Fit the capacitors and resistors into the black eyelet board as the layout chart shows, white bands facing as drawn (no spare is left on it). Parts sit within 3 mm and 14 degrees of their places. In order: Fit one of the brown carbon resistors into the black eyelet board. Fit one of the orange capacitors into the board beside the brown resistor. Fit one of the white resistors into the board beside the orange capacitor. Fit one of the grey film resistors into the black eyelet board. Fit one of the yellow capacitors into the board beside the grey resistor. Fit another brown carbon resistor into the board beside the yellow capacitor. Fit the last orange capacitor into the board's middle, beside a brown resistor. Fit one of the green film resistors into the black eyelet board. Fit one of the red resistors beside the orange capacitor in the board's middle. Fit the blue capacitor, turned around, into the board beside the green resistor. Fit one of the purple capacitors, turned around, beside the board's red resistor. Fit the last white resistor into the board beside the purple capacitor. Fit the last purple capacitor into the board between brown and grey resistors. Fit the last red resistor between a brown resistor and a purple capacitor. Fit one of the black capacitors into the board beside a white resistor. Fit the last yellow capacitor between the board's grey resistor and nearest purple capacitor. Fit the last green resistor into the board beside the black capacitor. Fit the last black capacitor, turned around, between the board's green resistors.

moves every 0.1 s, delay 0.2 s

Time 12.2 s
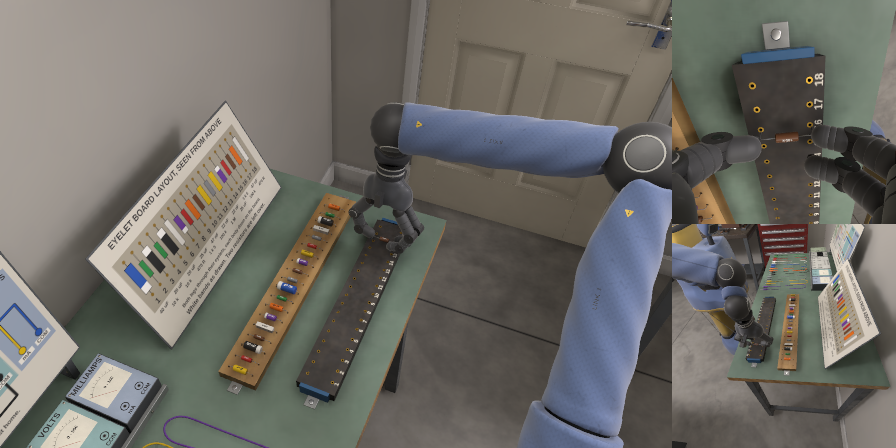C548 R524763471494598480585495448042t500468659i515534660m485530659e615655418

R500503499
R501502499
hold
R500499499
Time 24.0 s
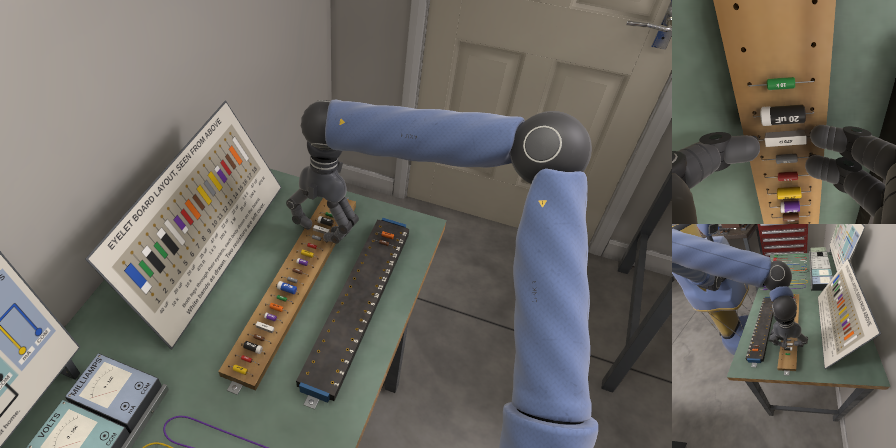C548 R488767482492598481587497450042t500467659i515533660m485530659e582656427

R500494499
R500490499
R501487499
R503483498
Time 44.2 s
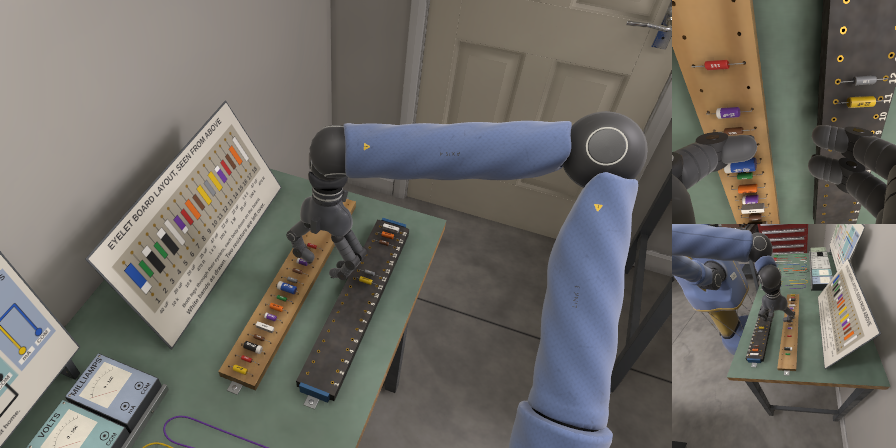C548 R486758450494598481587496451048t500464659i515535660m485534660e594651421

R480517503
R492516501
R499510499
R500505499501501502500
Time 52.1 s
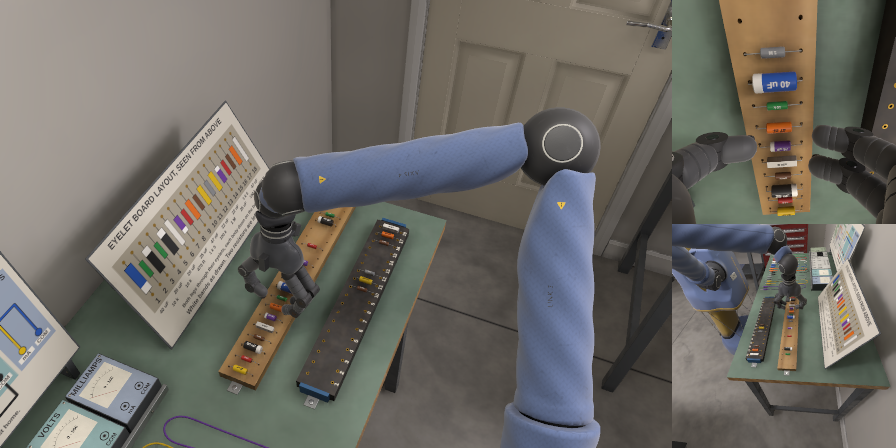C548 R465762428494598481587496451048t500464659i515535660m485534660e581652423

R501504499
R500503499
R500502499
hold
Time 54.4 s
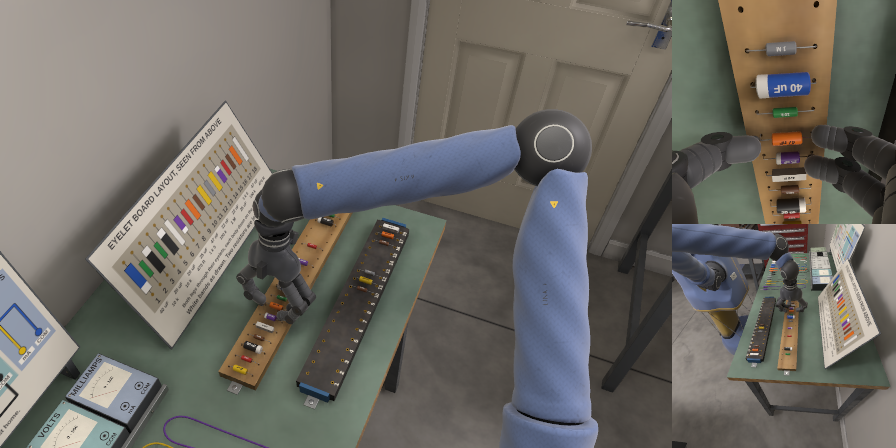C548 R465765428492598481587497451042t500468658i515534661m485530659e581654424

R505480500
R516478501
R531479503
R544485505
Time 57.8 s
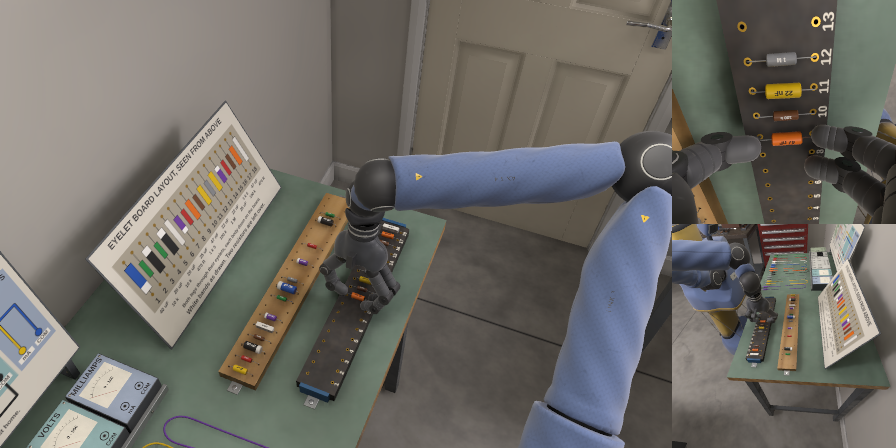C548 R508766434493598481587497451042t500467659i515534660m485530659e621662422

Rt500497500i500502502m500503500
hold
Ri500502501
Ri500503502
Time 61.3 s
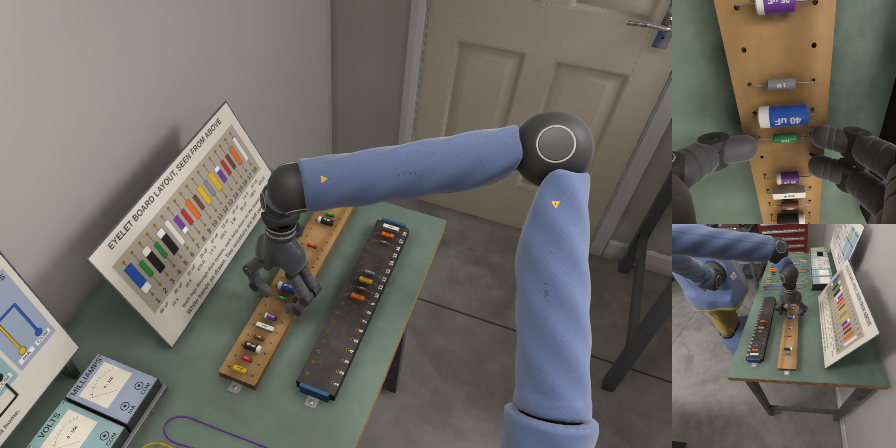C548 R468767434492598481587497451045t500466659i515533660m485533660e582655425

R500499499t500503499
hold
hold
R500497499
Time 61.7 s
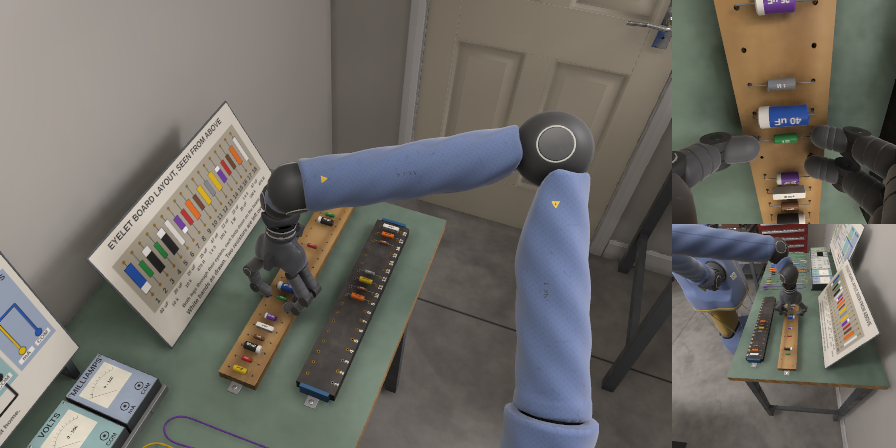C548 R467767434492598481587497451042t500467658i515533660m485530659e582655425

R500495500
R500492499
R500488499
R502483497
R504479493
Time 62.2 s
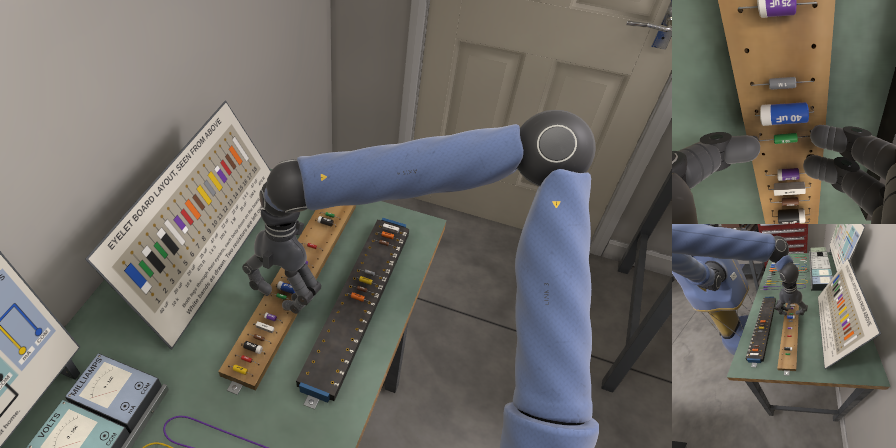C548 R467764434492598481587497451042t500467658i515533660m485530659e582654424

R510478483
R518480468
R525486458
R527493454
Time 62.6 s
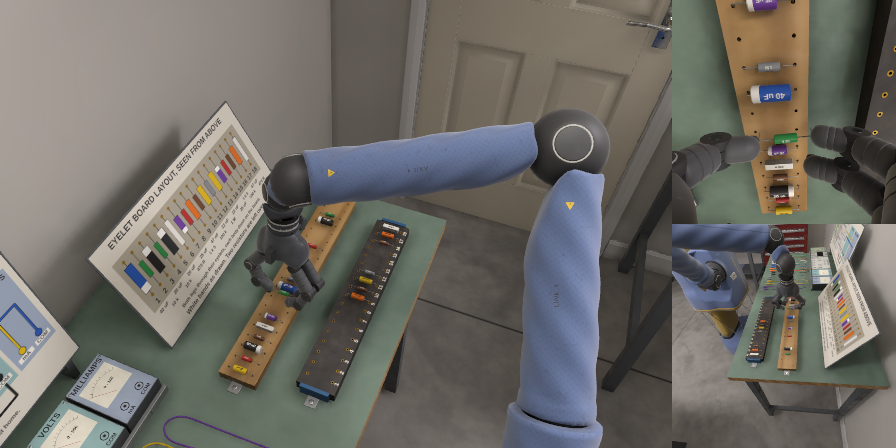C548 R472756427492598481587498450042t500467658i515533660m485529659e589651421

R528498452e530511504
R528499452
R526503455
R523508460
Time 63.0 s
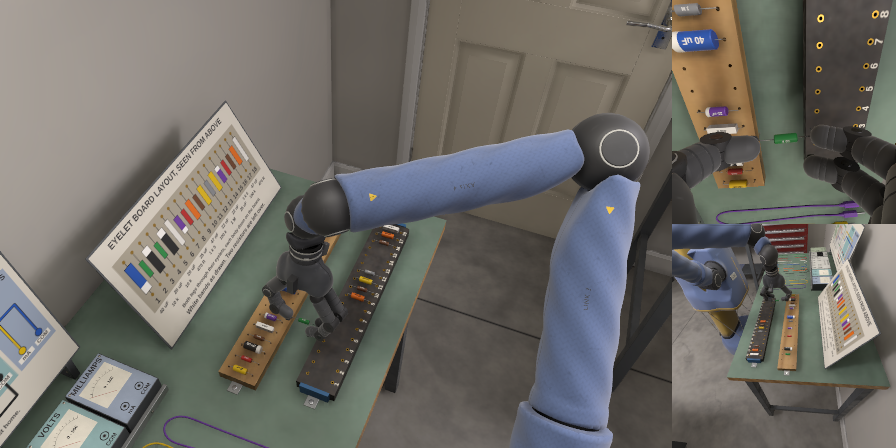C548 R482754409491598482587498450042t500467658i515533660m485529659e600653420

R517512471
R509514484
R503512493
hold
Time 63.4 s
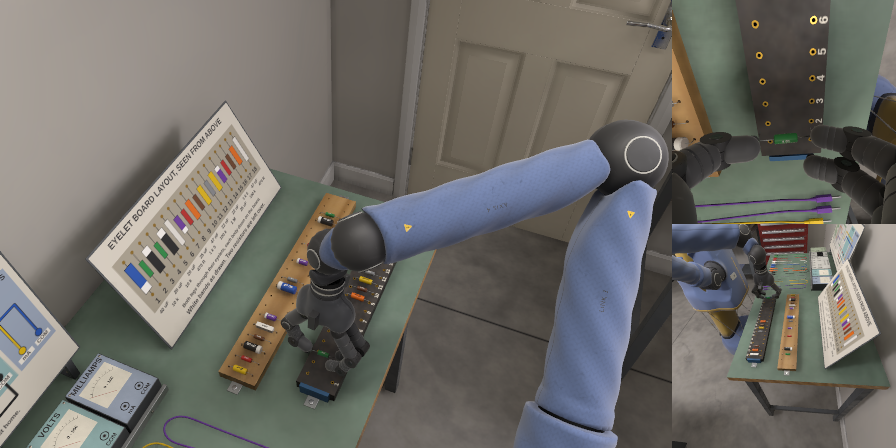C548 R491760394492598482587498450042t500467658i515533660m485529659e609658422

hold
hold
R501501499500501499500
R501503499499502499500
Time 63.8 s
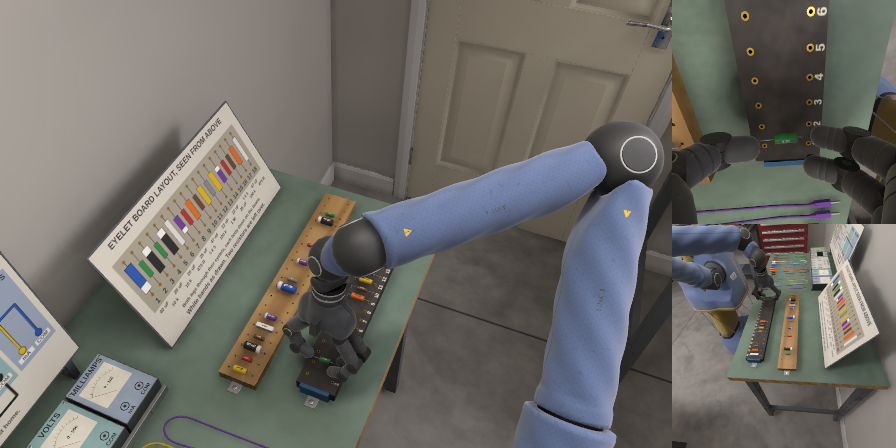C548 R491761394492598481587497451042t500467658i515533660m485529659e609658423

R500504499499502499500
R500503499
R500502499
R501502499
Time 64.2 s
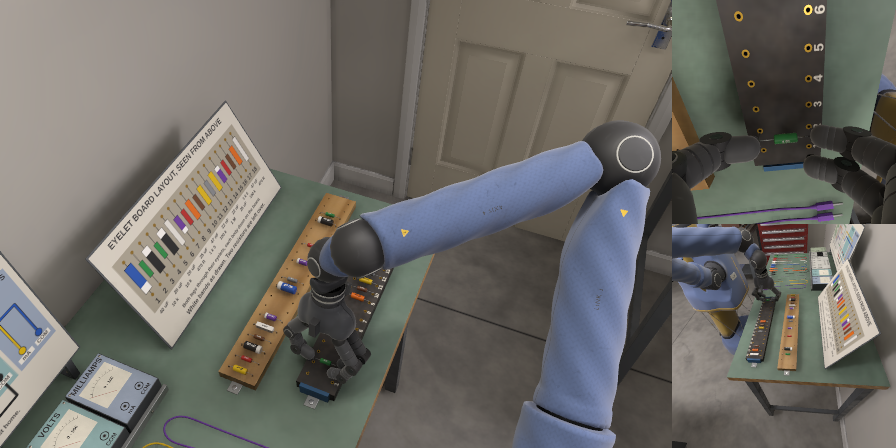C548 R491763394493598480586495449042t500467658i515533660m485529659e607659424

R501503499
R500504499
R500503499
R501501498
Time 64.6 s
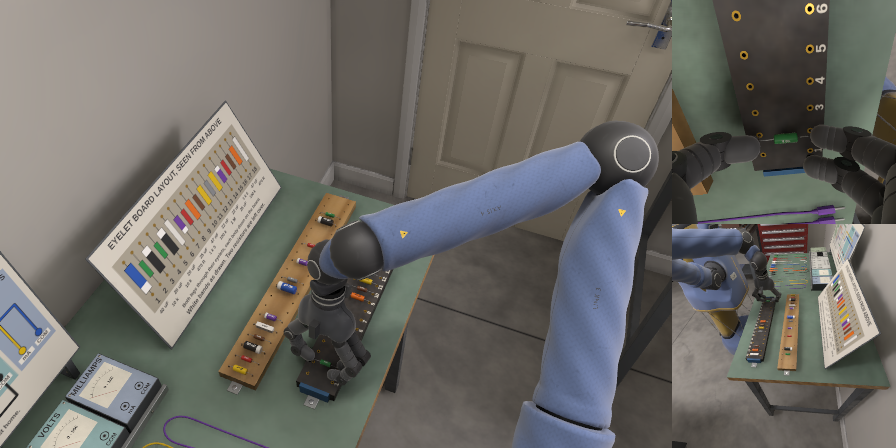C548 R491765394493598480586496449042t500467658i515533660m485529659e607660425

R501500498
hold
hold
hold
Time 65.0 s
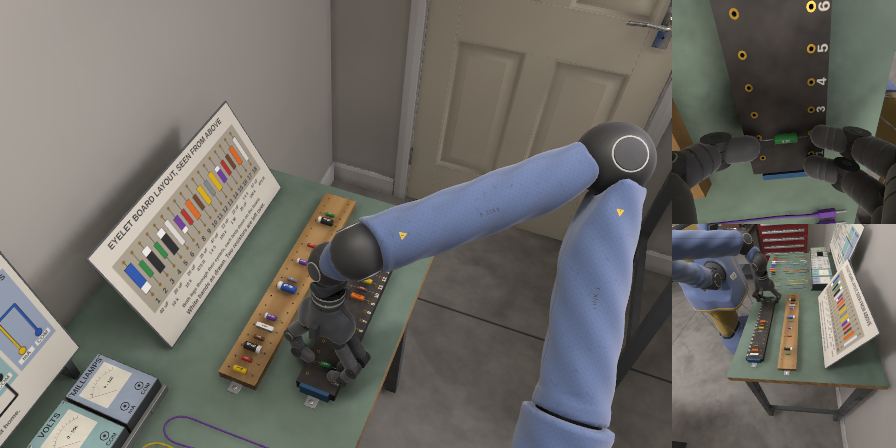C548 R491766394493598480586496449042t500467658i515533660m485529659e607660425

Rt500502500i500497500
Rt500501500i500499500
Rt500498500i500502500m500502500
Rt500497500i500503502m500503500
Rt500497500m500504500
Ri500500499
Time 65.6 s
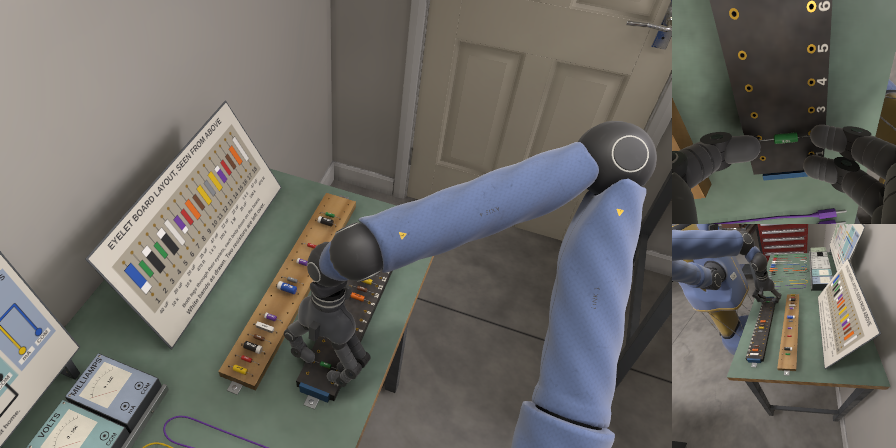C548 R491766394493598480586496449043t500466659i515534660m485530659e607660425

hold
hold
Rm500501501
R500497499
R500493499
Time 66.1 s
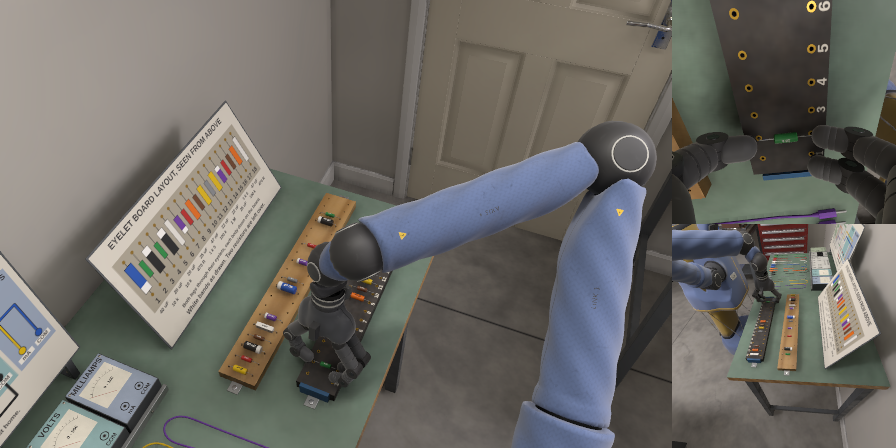C548 R491766394493598480586496449047t500464659i515534660m485534659e607660425

R499487499
R491481499
R481479500
R467484502501499500500
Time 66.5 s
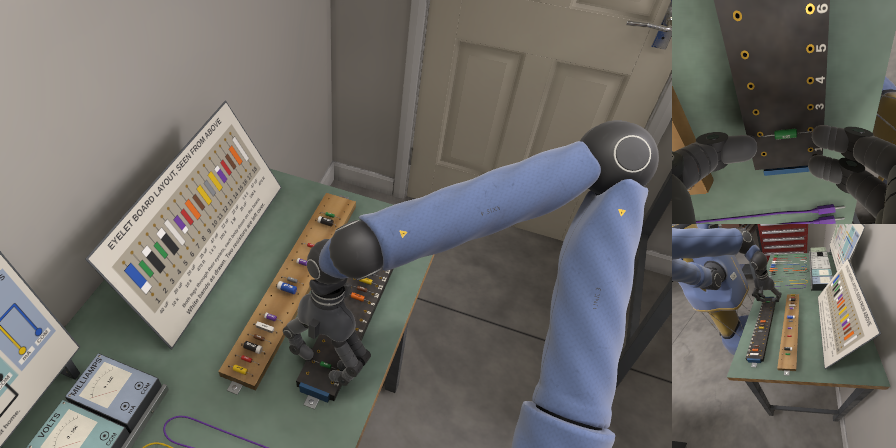C548 R491762394493598480586496449048t500464659i515534660m485534660e606657423

R456492504501499501500
R451497504
R451499504500499502500
R453503503
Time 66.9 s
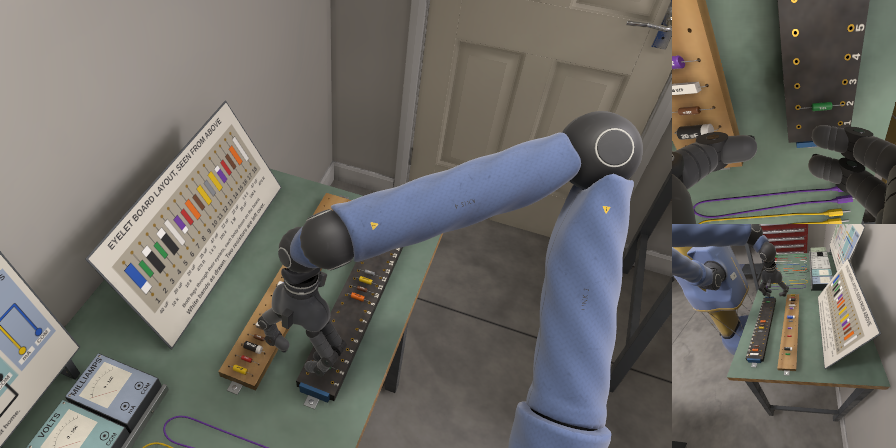C548 R475757395494598481586496450048t500464659i515534660m485534660e589649419

R458508503e459503505
R471514502e471515514
R486518500e485523521
R496515500e495519517
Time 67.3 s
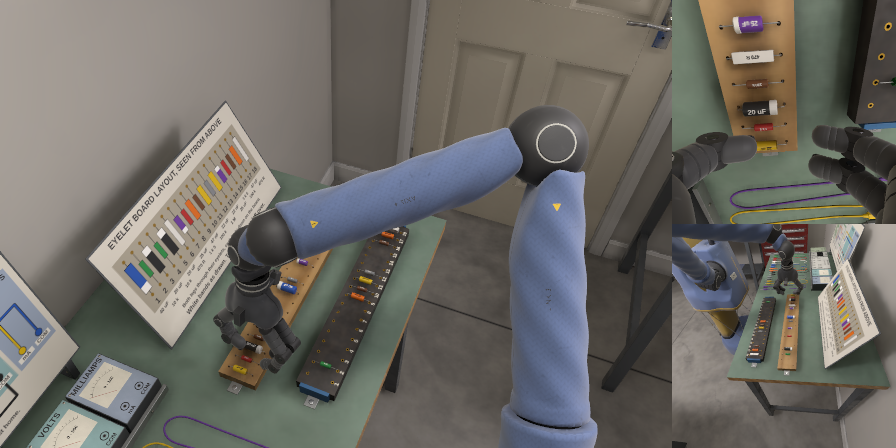C548 R455760397493598481587496451048t500464659i515534660m485534660e571649420

R500508499e499510509
R501504498e500506505
R500502498e500504504
R500502499e499504503
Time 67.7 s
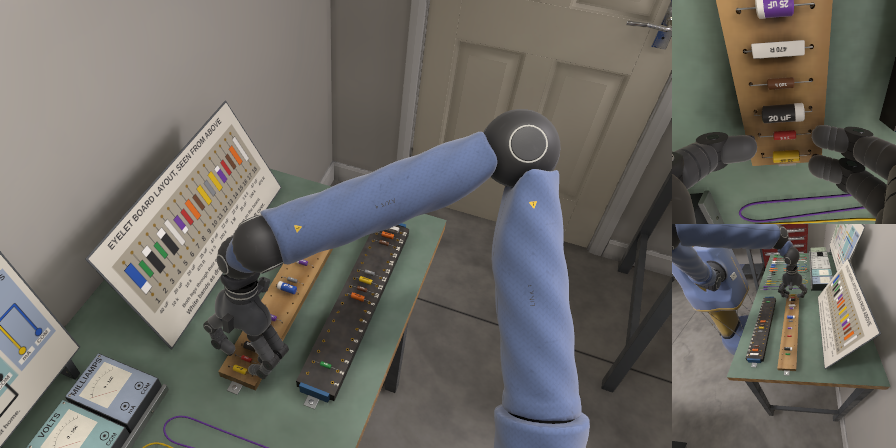C548 R453766397492598481587497450048t500464659i515534660m485534660e569654424

hold
hold
hold
Rt500504500i500496501m500496500
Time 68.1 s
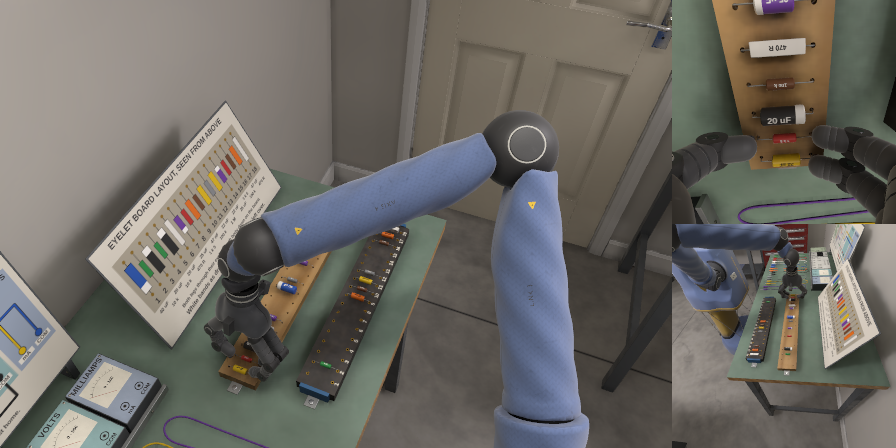C548 R453767397492598481587497450048t500464659i515534659m485534660e569654425

Rt500501500i500499500m500499499
R500499499t500503499i500498500m500498499
Rt500504498i500497499m500496499
Rt500504499
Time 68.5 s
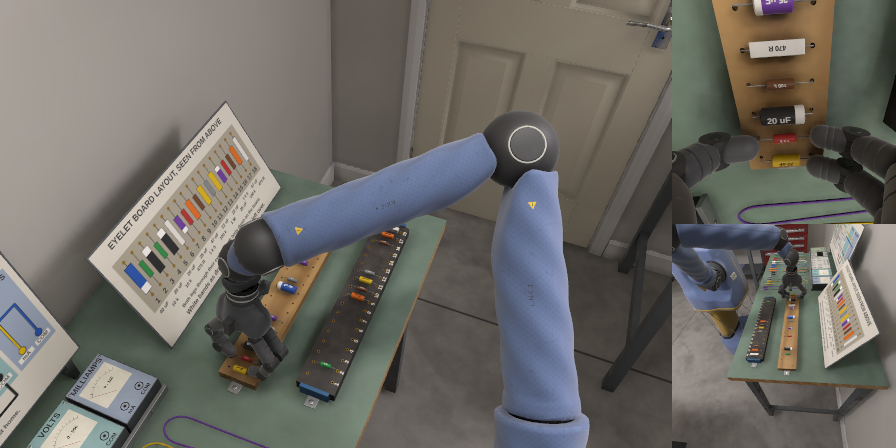C548 R452767397492598481587497450044t500466659i515533660m485532659e569654425

hold
R500498499
R500496499
R500494499i500496499
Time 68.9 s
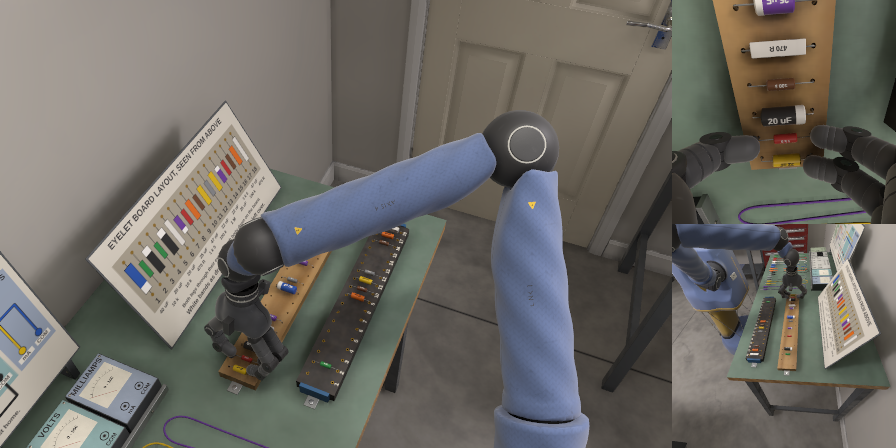C548 R452767398492598481587497450042t500467659i515533660m485529659e569654424

R500491499
R500487499
R502483500t500502499
R507481502m500501500
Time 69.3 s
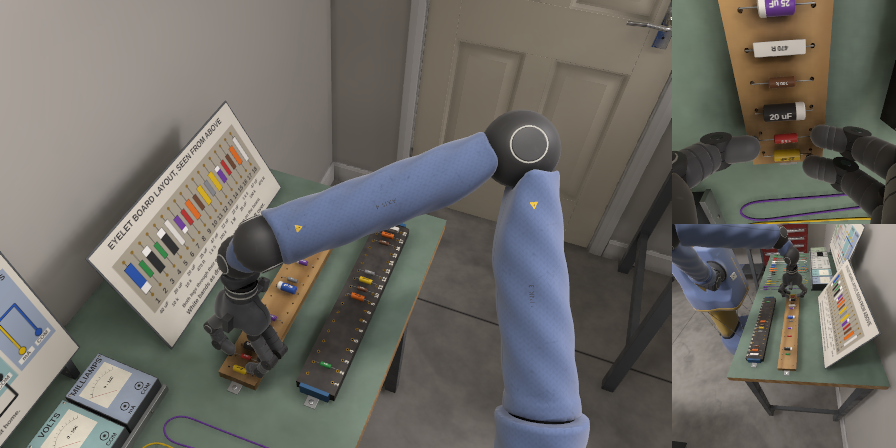C548 R452764398492598481587497450041t500467659i515533660m485529659e570653423

R518480509
R530481516
R539487520
R542494522t500503499i500495499m500499500e539511507
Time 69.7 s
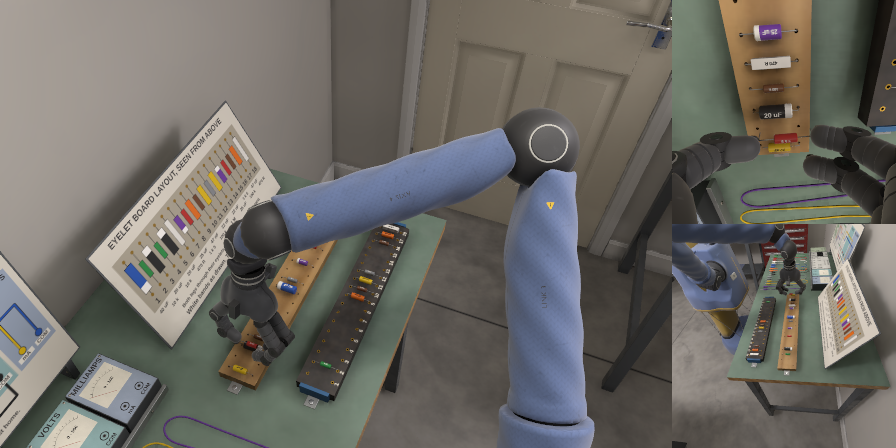C548 R460756402491598481587498450042t500467659i515533660m485529659e580652422

R543498524
R543499524
R543499523
R544499523
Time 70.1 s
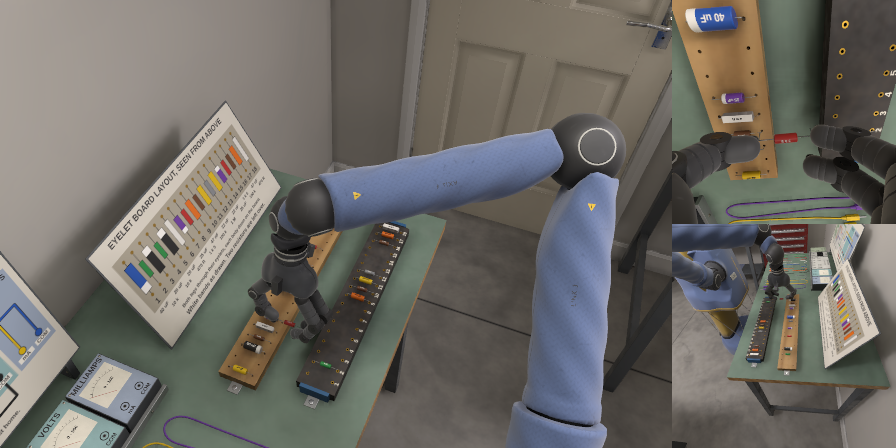C548 R478754413491598480587498450042t500467659i515533661m485529659e599657425

R544500523i500496499
R542502523t500502500
R536506519m500501501e526501491
R529510515e519496489
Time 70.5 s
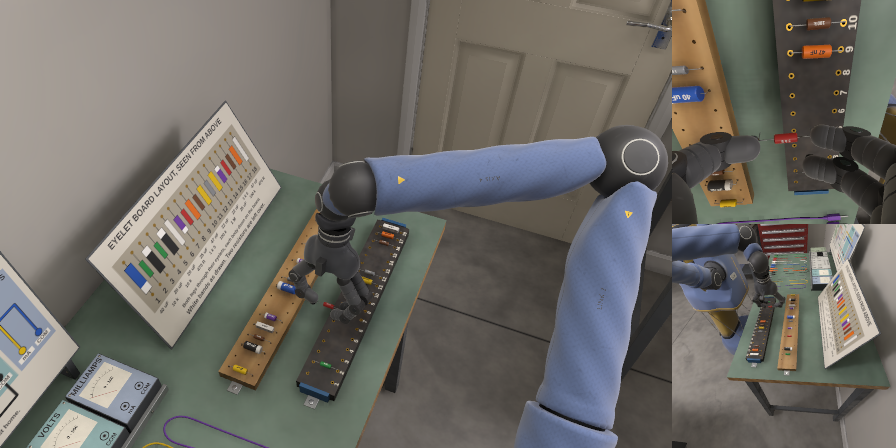C548 R497755423491598480587498450041t500467659i515533661m485529659e616664425

R517512508e510500496
R507513503i500497499
R502508501t500501499
hold
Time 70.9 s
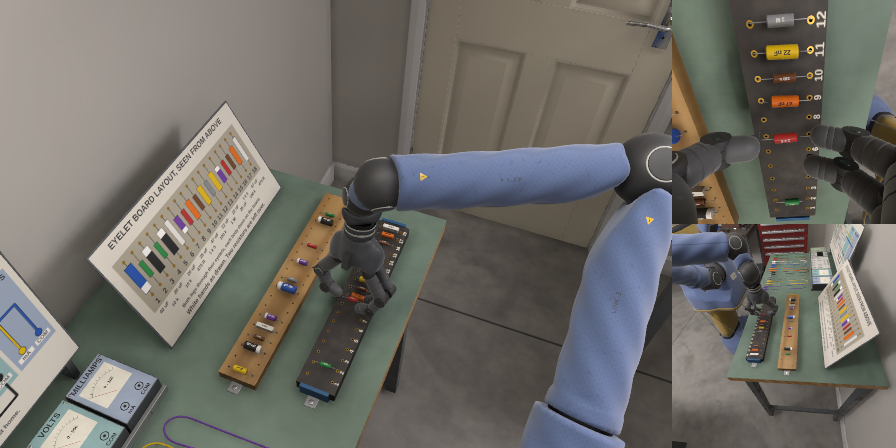C548 R505761428492598481587498450042t500467659i515533661m485529660e622664423

Rm500501500
R501498498
hold
hold
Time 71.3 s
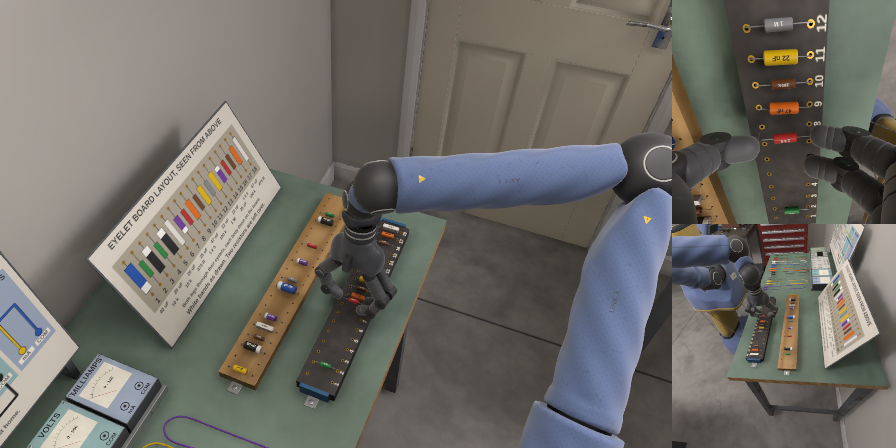C548 R506761428492598481587497450042t500466659i515533661m485530660e622664423

R501501499500500499500t500502500m500499500
R501503499500501498500i500496499
R501503499
R501502499
R501502498i500497499
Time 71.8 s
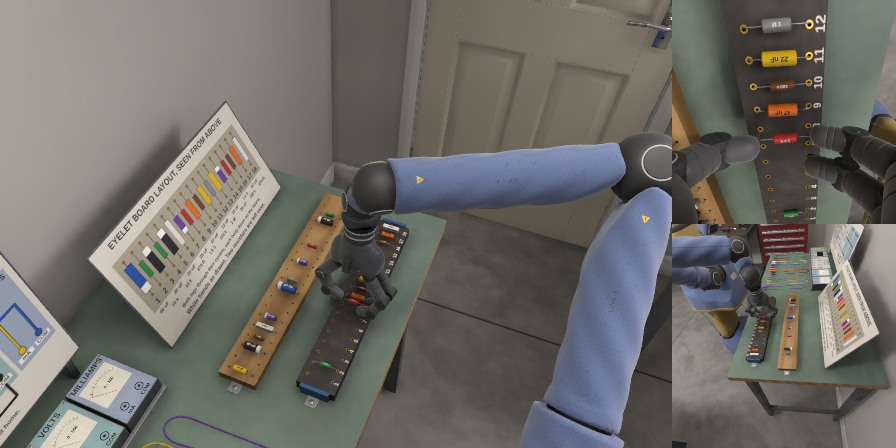C548 R506763428494598481586496449042t500466659i515532661m485529660e620664423

R500503498
R500503499
R500503499i500498499m500501500
R501502499
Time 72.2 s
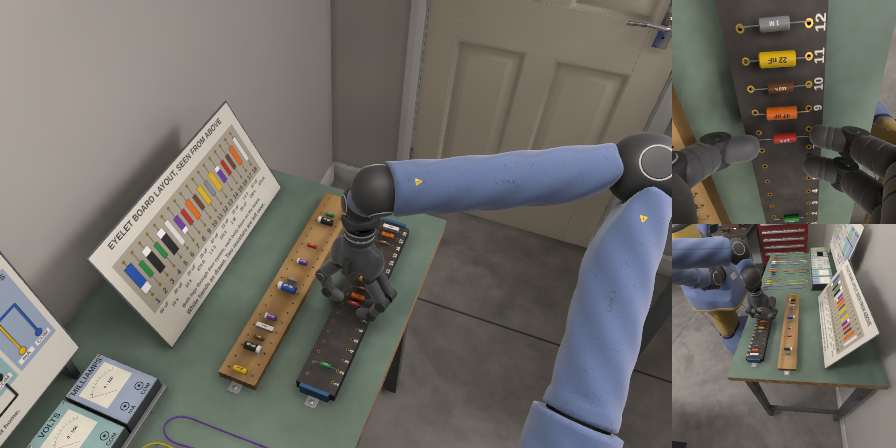C548 R506764428494598481586496449042t500466659i515532661m485529660e620665424

R501501499
hold
Rt500502499i500497499
Rm500499500
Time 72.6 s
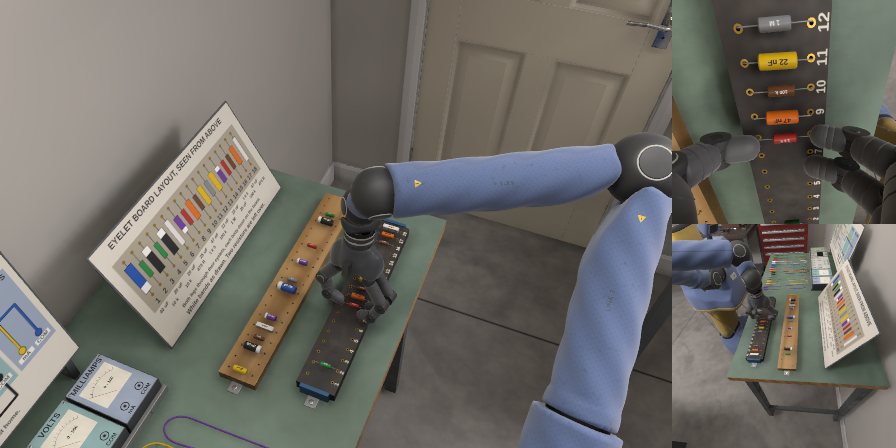C548 R506766428494598481586496449042t500466659i515532661m485530660e620665424

R500499499
hold
hold
Rt500501500i500498500
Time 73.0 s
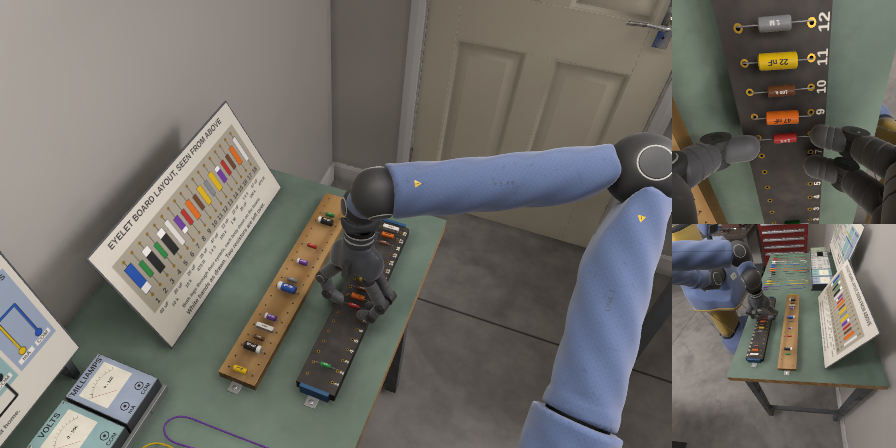C548 R506766428494598481586496449042t500466659i515533661m485529660e620665424

Rt500500501i500499500
Rt500498500i500502500m500502500
Rt500497500i500503501m500504500
Rm500505500
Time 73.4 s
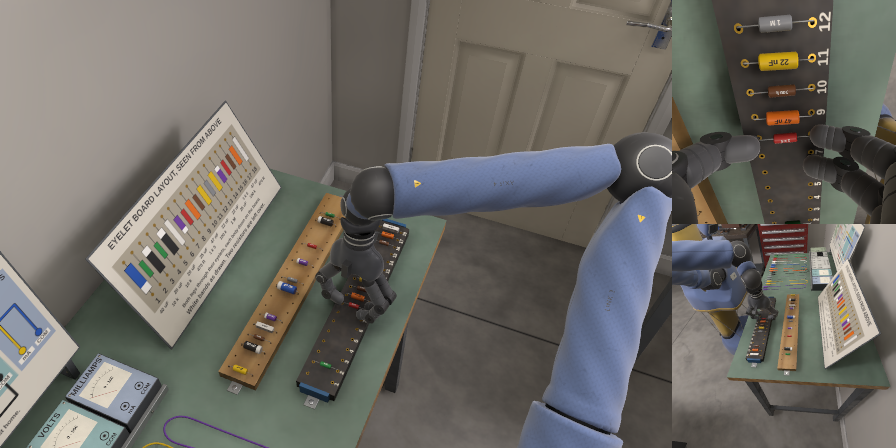C548 R506766428494598481586496449042t500466660i515532661m485529660e620665424

Ri500502500
hold
hold
hold
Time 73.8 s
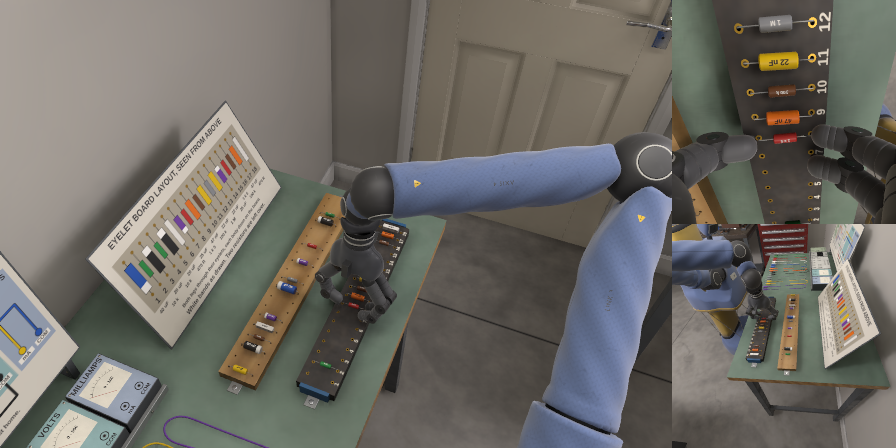C548 R506766428494598481586496449048t500464660i515535661m485534660e620665424

R500493498
R499487499
R493481501
R484479504t500500499i500499499
R471484508
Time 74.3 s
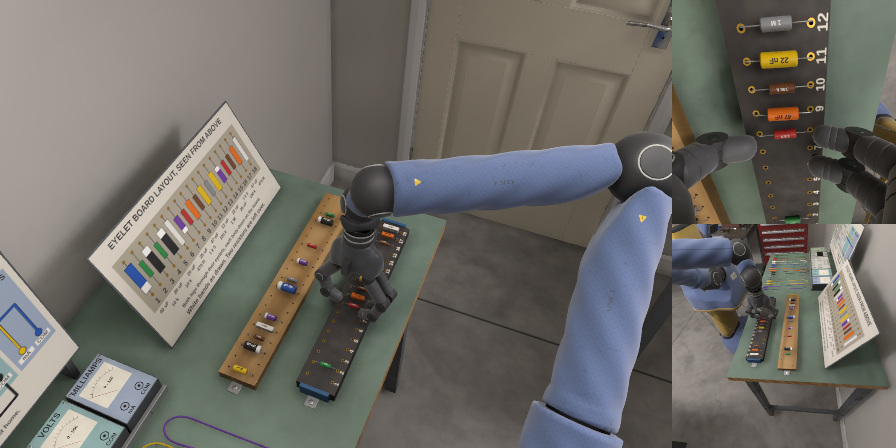C548 R505762429494598481586496449049t500464660i515535661m485534660e619662423

R460491512500500501500
R454496514
R454498514500499502500
R456502513
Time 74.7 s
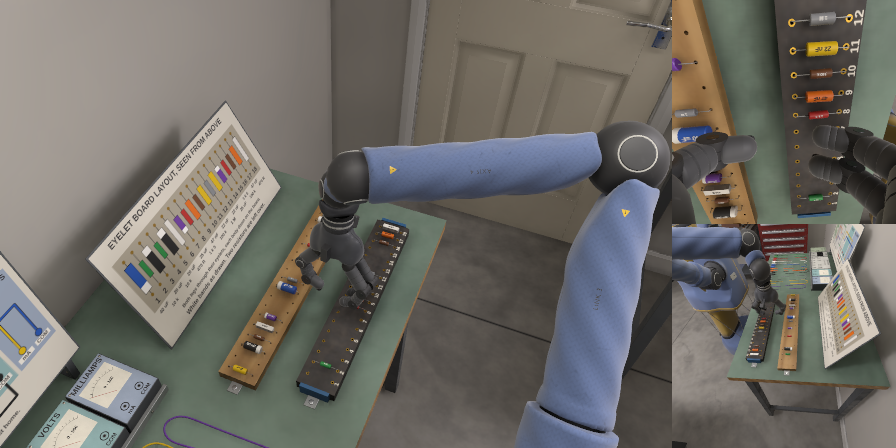C548 R491757433494598481586496450048t500464659i515534660m485534660e602655422

R461506512501500502500
R473512508
R485515503
R495512501
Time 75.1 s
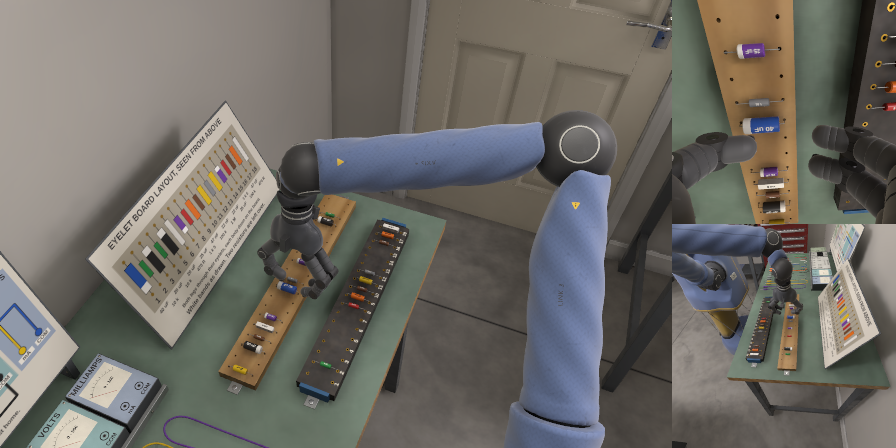C548 R472759439493598481587496451048t500464659i515534660m485534660e585654424

R500507500
R501504499
R500503498
hold
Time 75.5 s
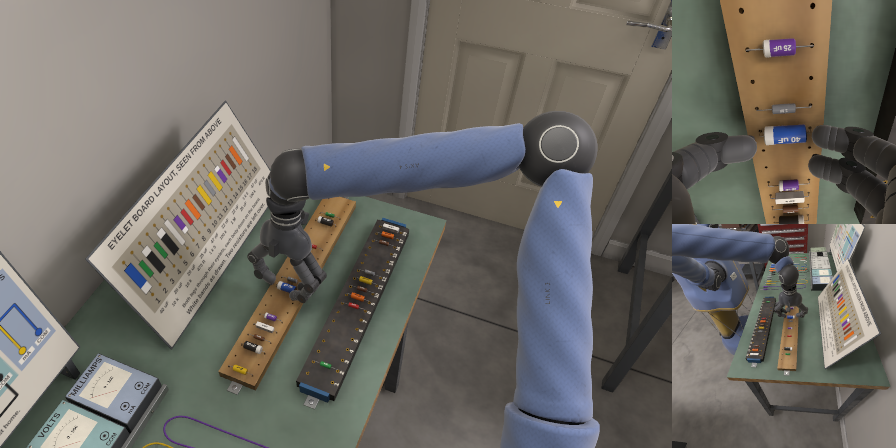C548 R470765440492598481587497451048t500464659i515534660m485534660e584656426

R501500499
hold
hold
hold
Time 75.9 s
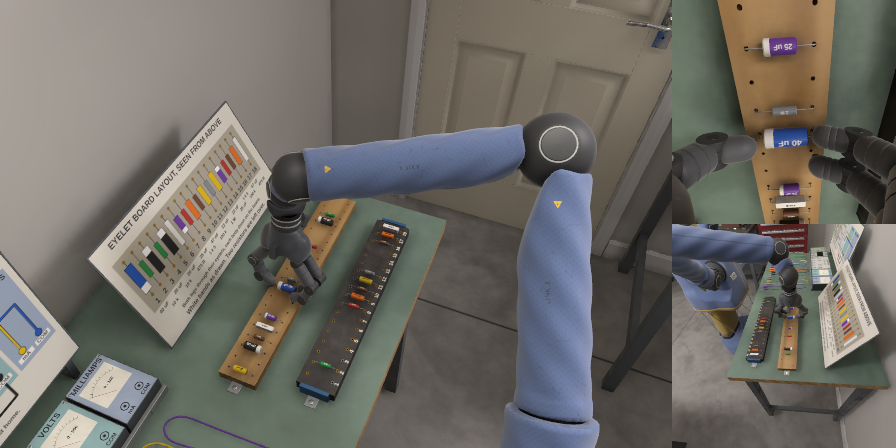C548 R470766440492598481587497450048t500464659i515534660m485534660e584657427

Rt500501501
Rt500503500i500498500m500498499
Ri500497500m500497500
Rt500501500i500499500m500499500
Rt500504499i500496500m500496500
Rt500502499i500499500m500499500
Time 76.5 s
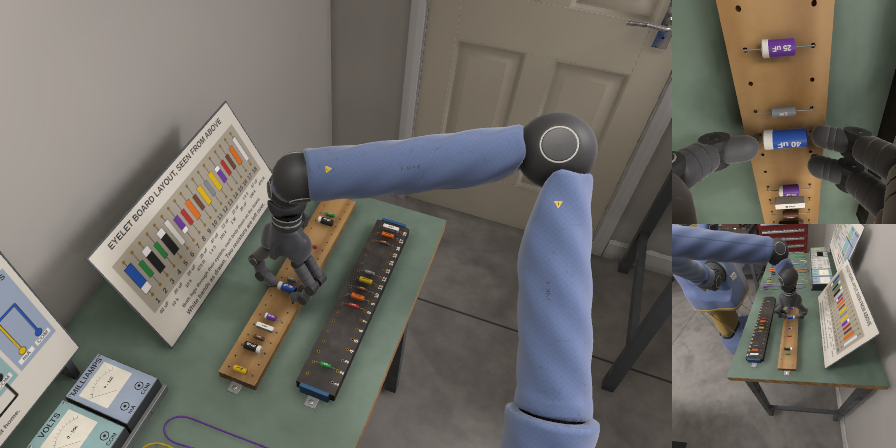C548 R470766440492598481587497450044t500466659i515533660m485532660e584657426

Rt500504499i500498500m500499500
Rt500504499i500497499m500499500
hold
R500499499t500504499i500496499
R500497499
R500495499
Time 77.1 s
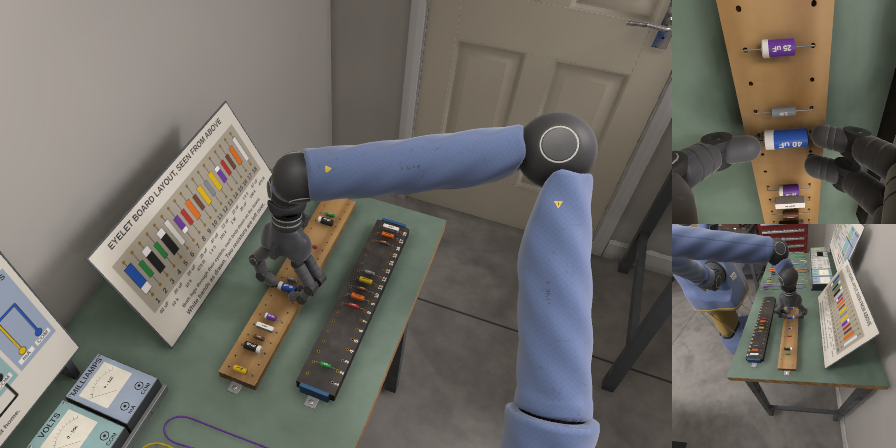C548 R470766440492598481587497450042t500467659i515534660m485530660e584657426

R500492499
R500488499
R501484497500501500500
R502480494500504500500
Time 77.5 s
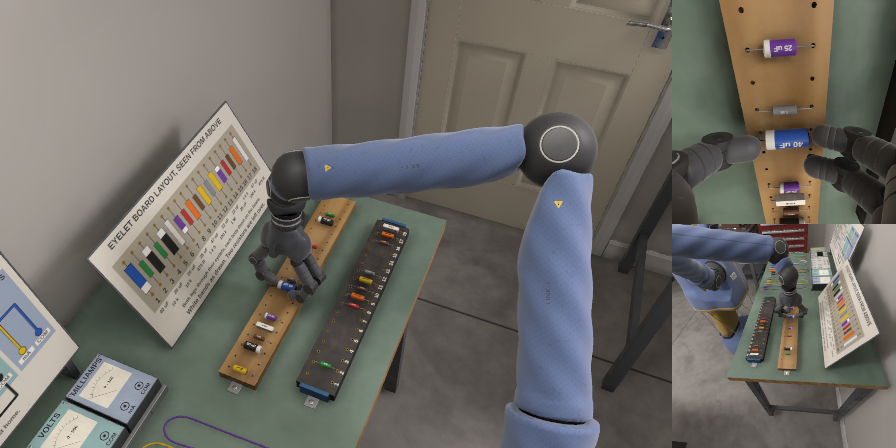C548 R470764440492598481587497450042t500468659i515534661m485530660e584655425

R504479488500513500500
R507481480500526500500
R509486476501534500500
R509492476500536500500e527519511
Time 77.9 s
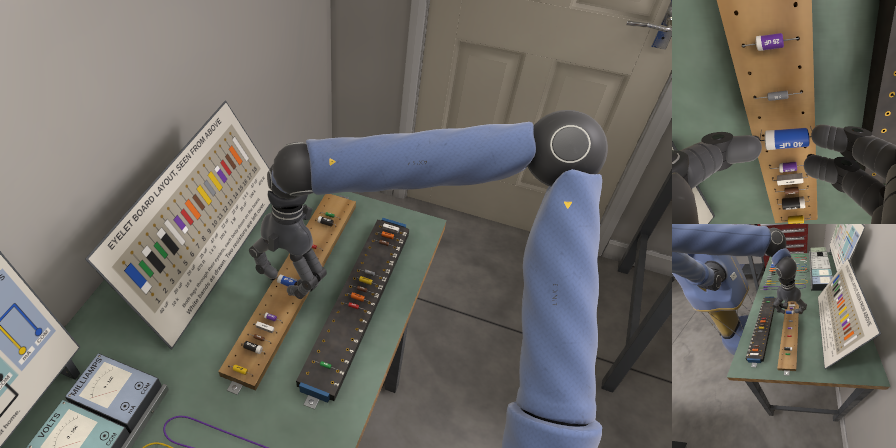C548 R471756437489598482578498438042t500468659i515534661m485530660e592656425

R508496477500536499500e521518511
R507498479500536499500e516513507
R507498480500536500500
R507498481499536500500
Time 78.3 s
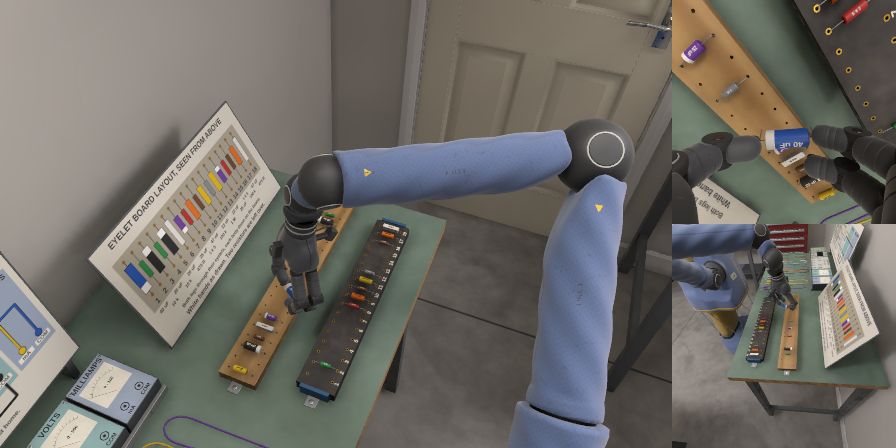C548 R474753427482598491534498406042t500468659i515534661m485530660e602662428

R507498481499536499500i500494497
R507498482500536499500
R508498482500536500500
R508498482500536500500t500503499i500495498
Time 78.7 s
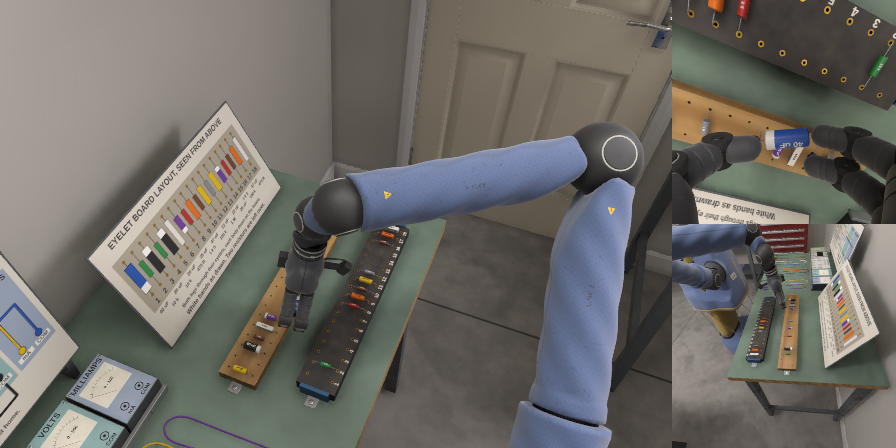C548 R477753419480598502479498402042t500468659i515534661m485530660e604661427

R508499482500536499500
R508499482500536499500e488488493
R507498482500536500500
R508499482500535500500
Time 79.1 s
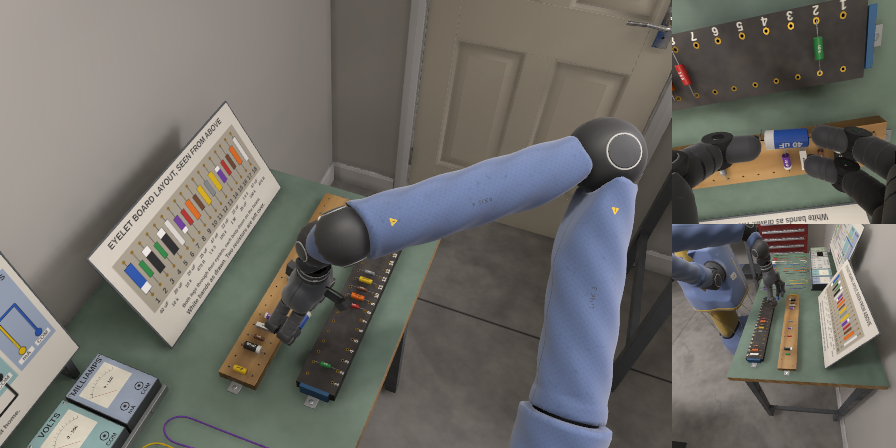C548 R481753412484598513430498428042t500468659i515534660m485530660e600655423

R509498480500536500500
R509498479500536499500
R509499478500536499500
R509500477500536500500
